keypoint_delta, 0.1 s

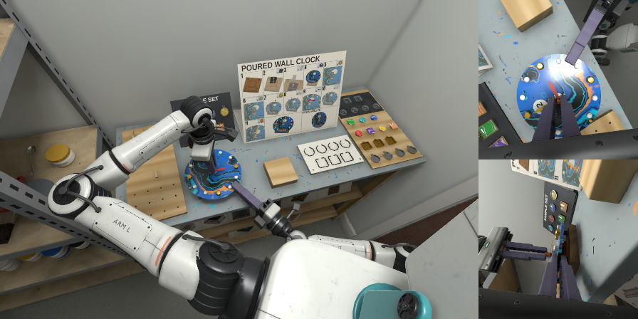R 16 702 328, -72 0 69, 0 100 0, 6. L -64 658 379, 9 100 0, -10 0 -99, 11. Base. Camera 744, 3 85 53, 100 -4 0

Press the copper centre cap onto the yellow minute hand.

R500499500500487500500517500 L500500500499500487501500513
